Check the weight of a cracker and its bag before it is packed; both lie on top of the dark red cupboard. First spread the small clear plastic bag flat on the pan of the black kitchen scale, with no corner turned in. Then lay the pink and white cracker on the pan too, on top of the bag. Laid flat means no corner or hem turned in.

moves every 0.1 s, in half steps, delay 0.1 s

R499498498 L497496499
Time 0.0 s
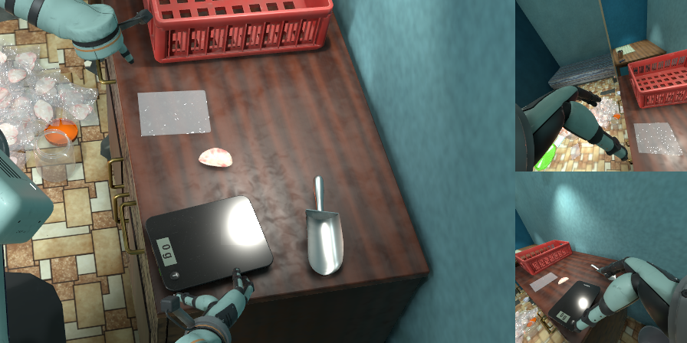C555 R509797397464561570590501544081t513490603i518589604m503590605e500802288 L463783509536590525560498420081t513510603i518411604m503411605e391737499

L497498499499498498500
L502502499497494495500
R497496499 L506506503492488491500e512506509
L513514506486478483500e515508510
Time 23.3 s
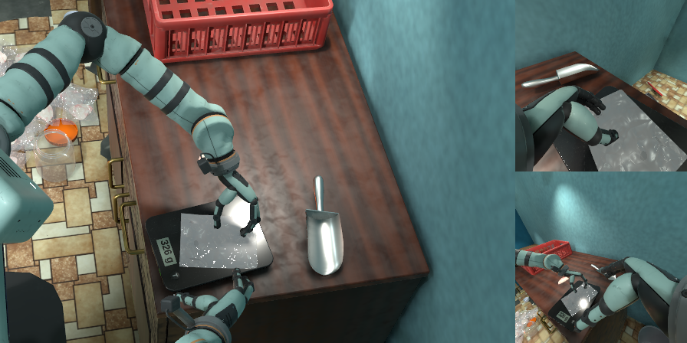C555 R509797397464561570590502544081t513490603i518589604m503590605e499802288 L522854459479577440402480508041t513487604i517434605m503433605e448779508

L486500512501476502500e508464493
L490500506501488502500
L496500500501496502500
hold
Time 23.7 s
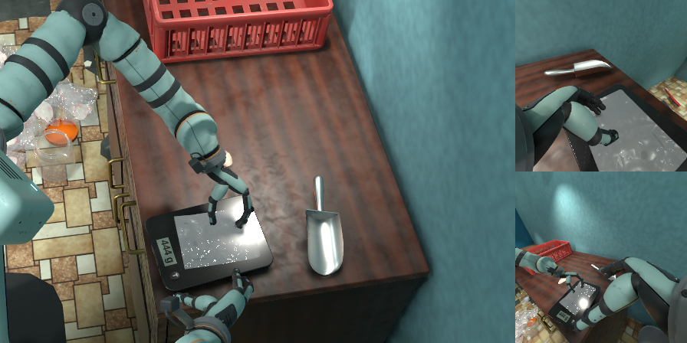C555 R509797397464561570590502544081t513490603i518589604m503590605e500802288 L520854462490577437402480491041t513487604i517434605m503434605e448769508

L497500499m499499500
L496496500
L495482507500496500500
L495466515501490497500m500499500
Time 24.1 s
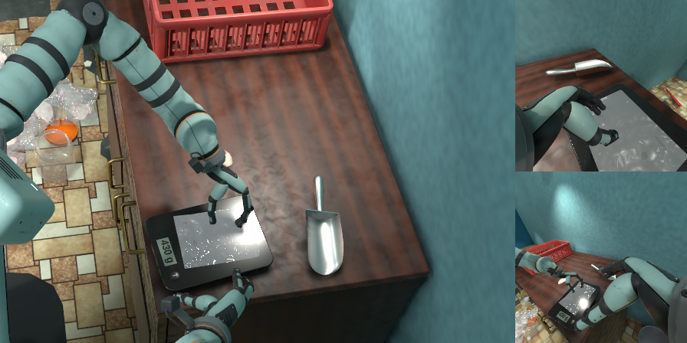C555 R509797397464561570590502544081t513490603i518589604m503590605e500802288 L519854462490577437403479491041t513487604i517434605m503434605e448769507

L491466521502480492500m501501500
L489474525503470489500
L487482530503466489500
L488486535505464488500
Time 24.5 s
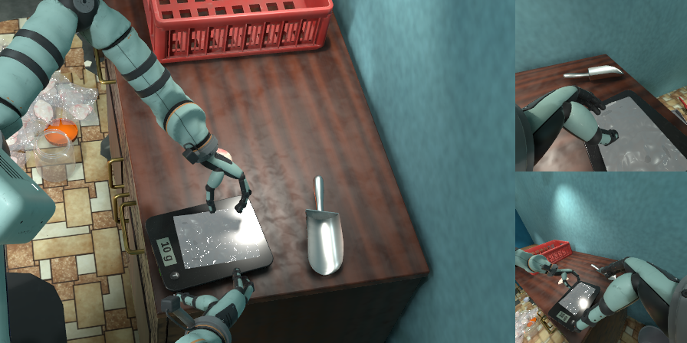C555 R509797397464561570590502544081t513490603i518589604m503590605e500802288 L519848467503578438404485476041t513487604i517434605m503434605e444762508

L489490536505464488500e469504513
L489492534505464488500e466522517
L488494532505464488500e464526518
L488496532505464488500e466528517
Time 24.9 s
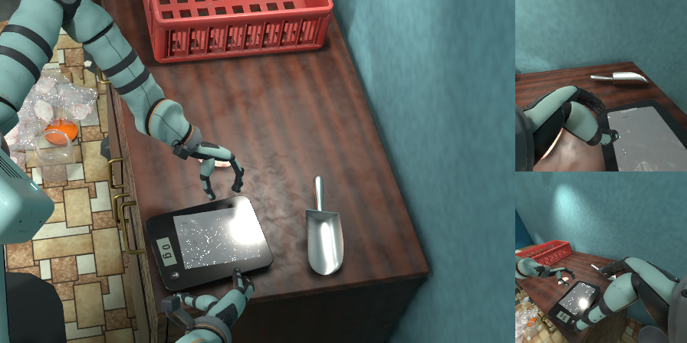C555 R509797397464561570590501544081t513490603i518589604m503590605e500802288 L517846475527579444414494450040t513487604i517434605m503434605e436762511

Re502504503 L488496532504464486500e473532513
Re499502503 L490498531504464486500e473540513
Re498498501 L490498531504464486500e469554513
L490502531504464486500e464570514
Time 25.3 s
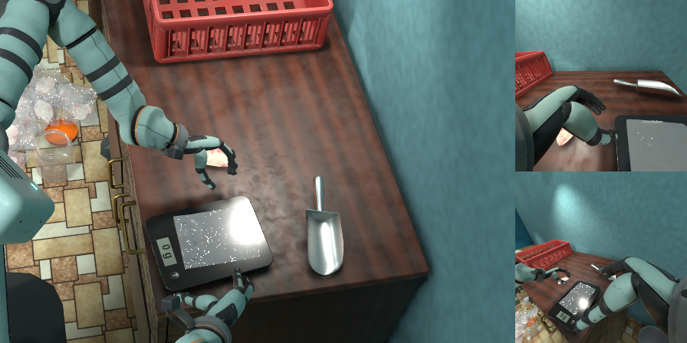C555 R509797397464561570590501544081t513490603i518589604m503590605e500802288 L516846483548577457430503428040t513487604i517434605m503434605e429768515

L489502534504464486500e464580509
L489504534504466486500e464586505
L490506531504464486500e467596498
L492508530505464488500e472600491
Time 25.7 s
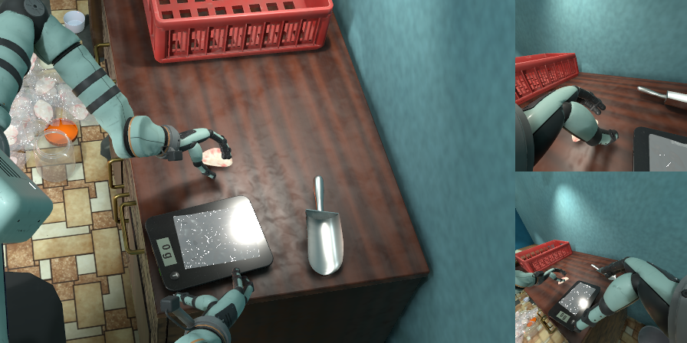C555 R509797397464561570590502544081t513490603i518589604m503590605e500802288 L514847491564573474452511413040t513487604i517434605m503434605e420784517

L493512532508474498500e480578489
L495518531509484508500e492548491
L496520530510496517500e501522495
L498522524509504525500e503510498
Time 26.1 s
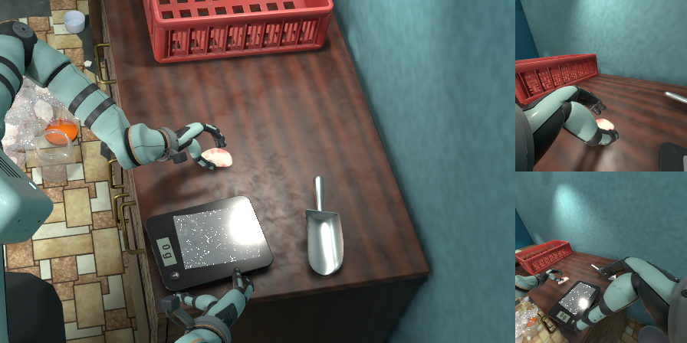C555 R509797397464561570590502544081t513490603i518589604m503590605e500802288 L513850499568573491470516406040t513487604i517434605m503434605e415799515

L499512514505504518500
hold
hold
hold
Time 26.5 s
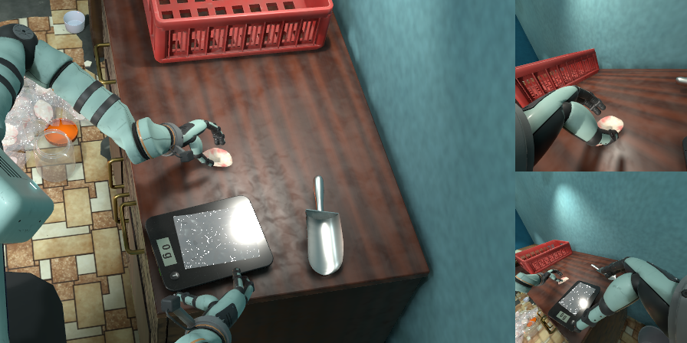C555 R509797397464561570590502544081t513490603i518589604m503590605e500802288 L513854503558581493467516407040t513487604i517434605m503434605e415800515

L498500497
L500504496e500516496
L500506496e499522494
L498506497e499522494
L498506497e497522495
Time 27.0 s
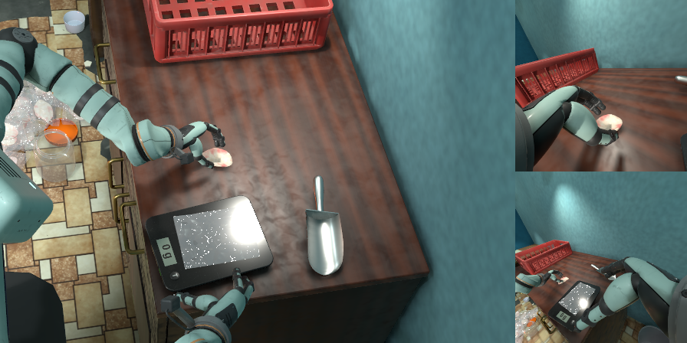C555 R509797397464561570590502544081t513490603i518589604m503590605e499802288 L513855503559581493467516407040t513487604i517434605m503434605e415802514

L500504496502500499500e499522494
L498506497e498522492
L498506497e496522493
L499504498500500500500e499518494
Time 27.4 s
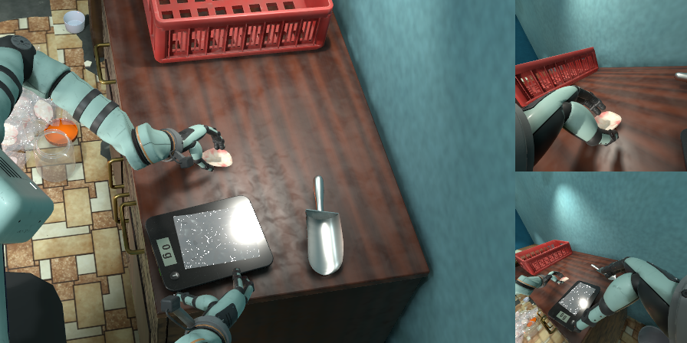C555 R509797397464561570590502544081t513490603i518589604m503590605e500802288 L513857502559581494467517407040t513487604i517434605m503434605e414806513

L497506499
L499504498
L499506498
L499504498
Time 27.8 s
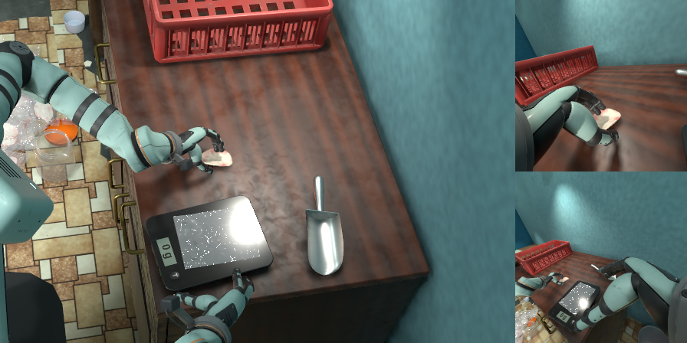C555 R509797397464561570590502544081t513490603i518589604m503590605e500802288 L513859502558581493467517407040t513487604i517434605m503434605e413809512

L497504499
L497506499
L499508498
L499496498
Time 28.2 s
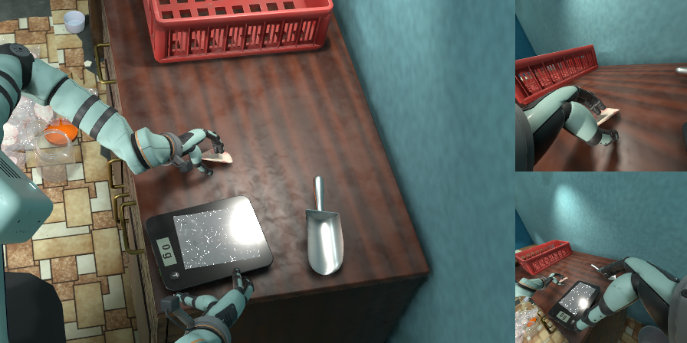C555 R509797397464561570590501544081t513490603i518589604m503590605e500802288 L513860502559581494467517407040t513487604i517434605m504434605e413810512

hold
hold
hold
hold
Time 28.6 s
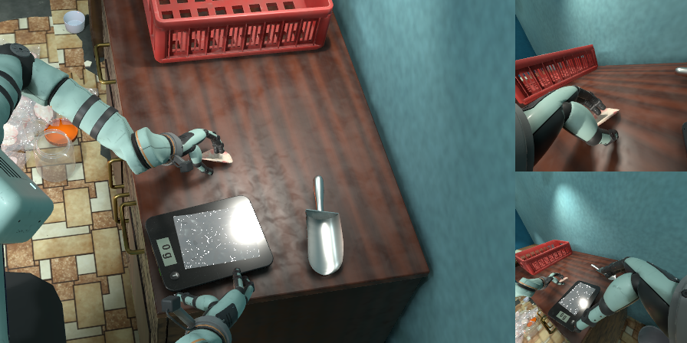C555 R509797397464561570590502544081t513490603i518589604m503590605e500802288 L513860502558581494467517407040t513487604i517434605m504435605e413810512

hold
L499498503t500496500i500504500m500505500
L500496504t500495500i500505500
L500496504m500505500
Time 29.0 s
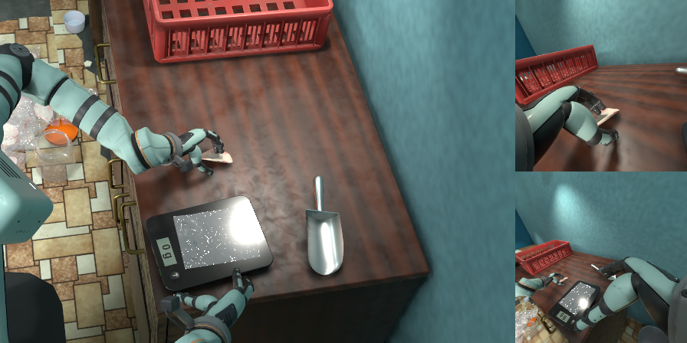C555 R509797397464561570590502544081t513490603i518589604m503590605e500802288 L513860502559581494467517407039t513486604i517435605m504435605e413810512

L500496504t500496500i500505500m500505500
L500496504t500497500i500505500m500505500
L500498504t500497500m500505500
L500498504t500497500i500505500m500505500
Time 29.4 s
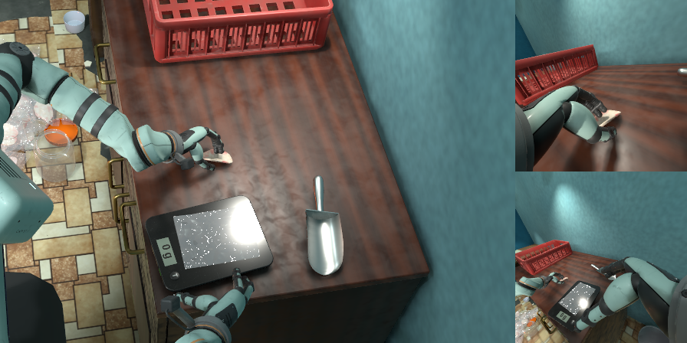C555 R509797397464561570590502544081t513490603i518589604m503590605e500802288 L513860504558581494467517407028t513481604i517441605m504441605e413809512

L500496504t500497500i500505500m499505500
Lt500496500i500505500m499505500
Li500505500m500505500
L499496498t500501500i500505500m500505500
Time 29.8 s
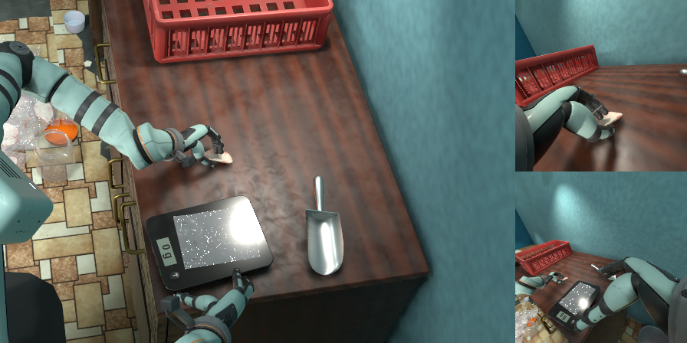C555 R509797397464561570590502544081t513490603i518589604m503590605e500802288 L514860505559581494467517407019t513478604i517447605m503446605e413809513

Li500505500m500505500
Li500505500m500505500
L497494499i500505500m500505500
L497494499i500505500m500500499
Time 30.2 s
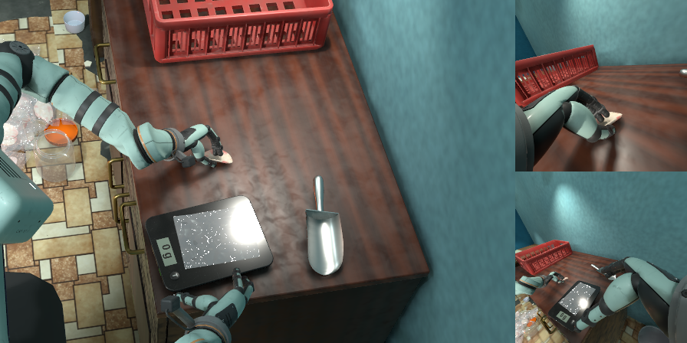C555 R509797397464561570590502544081t513490603i518589604m503590605e500802288 L514860505558581494467517407015t513479604i517453605m503451606e413809513

Lt500495500i500502499m500501499
L499496498t500491499i500504498m500502499
L499494498m500503499
Lt500493498
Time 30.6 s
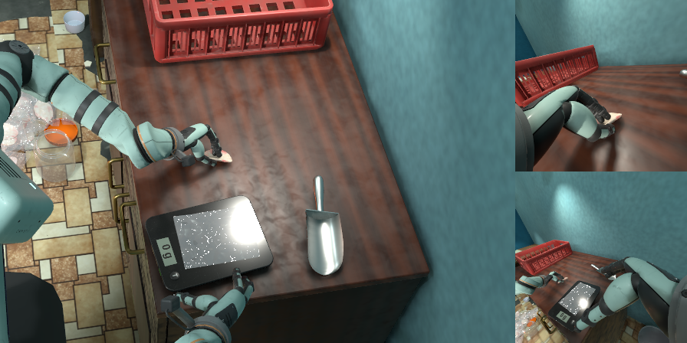C555 R509797397464561570590502544081t513490603i518589604m503590605e500802288 L514859505558581494467517407009t513476604i517458605m503453605e413808513

Li500502500m500504499
Lt500495499i500502499
Lt500494499i500503499
L499496498t500492498i500504498m500504498
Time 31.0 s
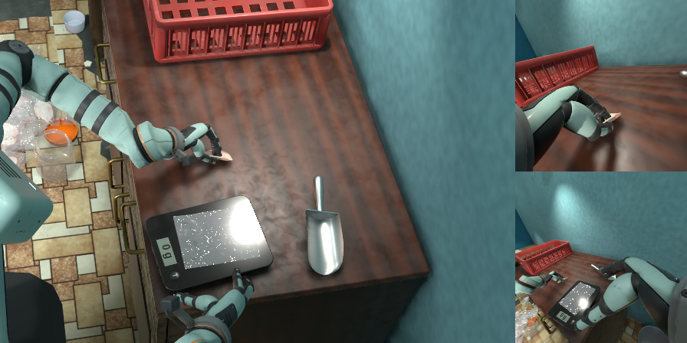C555 R509797397464561570590502544081t513490603i518589604m503590605e500802288 L514859505559581494467517407005t513474604i517459604m503454605e413808513

L498478497502506499500t500491497
L498454492506512494500t500494498i499503499
L499438482509518492500t500496499i499504499m500502500
L498432469513524490500i499506498e493456511
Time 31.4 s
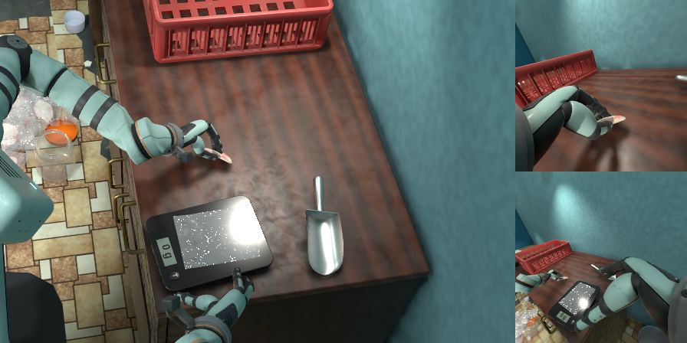C555 R509797397464561570590502544081t513490603i518589604m503590605e500802288 L514854504560580493463519409002t513471603i518458604m503456604e412805514

L498440444515526489500e500470507
L498454420513526490500t501494499
L500470408511524491500t501493498i500506497m500502499
L502480402511522491500t502492498
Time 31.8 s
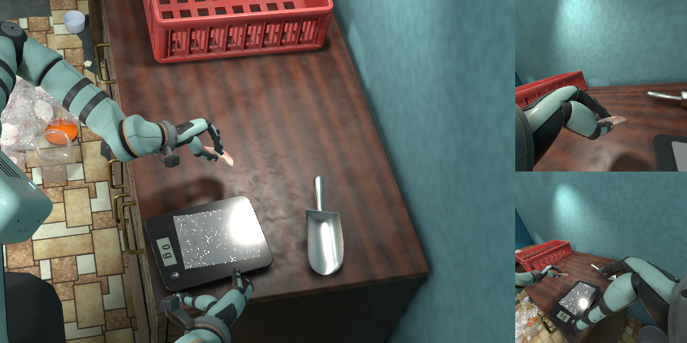C555 R509797397464561570590502544081t513490603i518589604m503590605e500802288 L513842493563577489449531420002t513472604i517459605m503457605e411799515

L501488401511520491500t502491498i499507497m501503499e528550484
L499496402511520491500e530550480
L501508405511524491500t501492498i499508497e527552478
L500522415512526489500e521548476
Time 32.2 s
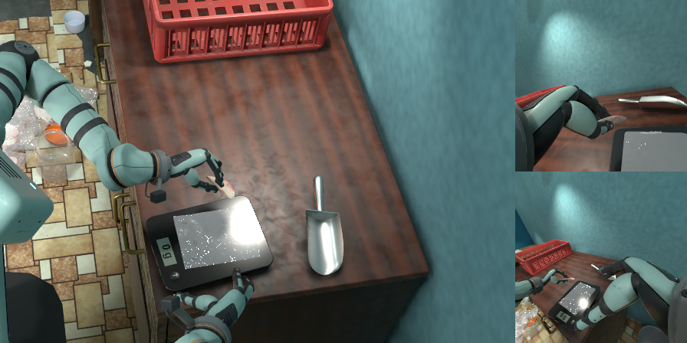C555 R509797397464561570590502544081t513490603i518589604m503590605e500802288 L514840471566574486440541432001t513471604i517459605m504457605e416810512

L498542436510522490500e511540480
L498556460508518493500
L498552480505512497500t501493498i498507497
L498538492t501492498
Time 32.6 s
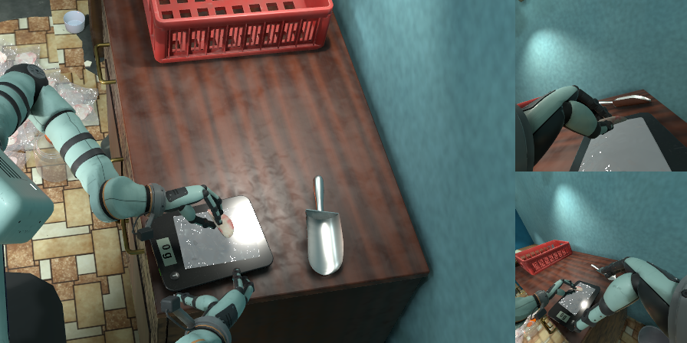C555 R509797397464561570590502544081t513490603i518589604m503590605e500802288 L514848457568571481433551446001t513472604i519460605m504457605e419819507

L498520497t501493498
Lt501495499i499506498m499501500
hold
Lt502494498
